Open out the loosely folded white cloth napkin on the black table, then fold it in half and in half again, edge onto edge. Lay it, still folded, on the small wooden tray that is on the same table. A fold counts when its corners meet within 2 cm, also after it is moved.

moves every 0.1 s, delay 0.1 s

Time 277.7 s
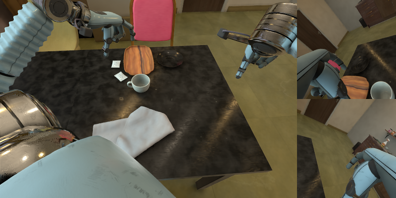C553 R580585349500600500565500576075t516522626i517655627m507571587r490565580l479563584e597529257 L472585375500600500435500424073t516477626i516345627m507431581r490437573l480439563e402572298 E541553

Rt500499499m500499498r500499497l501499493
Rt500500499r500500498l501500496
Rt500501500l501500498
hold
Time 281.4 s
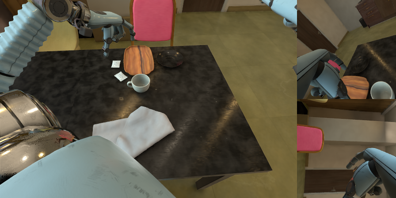C553 R592552360559559555448476582073t516523626i516655627m507569582r491563571l479561563e600569241 L472584375500600500435500424073t516477626i516345627m507431581r490438573l480439563e402572298 E541553

R546536443480513536500e511511465
R550542439485519540500e509521456
R545540442488521537500
R537535447490521532500
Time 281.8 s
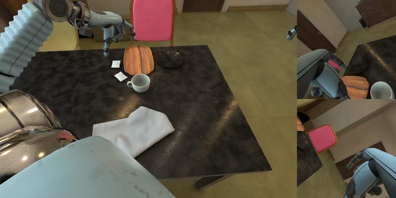C553 R609568335526593526477480595073t516523626i516655627m507569582r491563571l479561563e604572228 L472584375500600500435500424073t516477626i516345627m507431581r490438573l480439563e401572299 E541553

R530529451491520527500
R525524455492518523500
R520520461494515519500
R515516467495513516500
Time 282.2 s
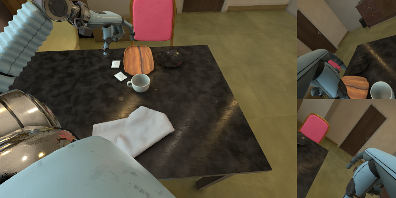C553 R620580313493599511511490599073t516523626i516655627m507569582r491563571l479561563e605578212 L472584375500600500435500424073t516477626i516345627m507431581r490438573l480439563e401572299 E541553

R511513473495511513500
R509509479496508509500
R506505486497505506500
R503503493499503503500
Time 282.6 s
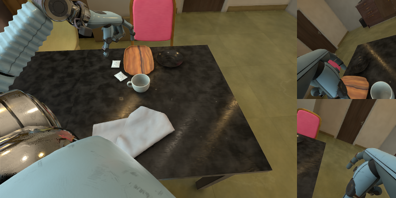C553 R624585301476597507526499596073t516523626i516655627m507569582r491563571l479561563e604580202 L472584375500600500435500424073t516477626i516345627m507431581r490438573l480439563e401572298 E541553

hold
hold
L504505495501498503500t500498500i500503500
L509511490501496506500i500503501
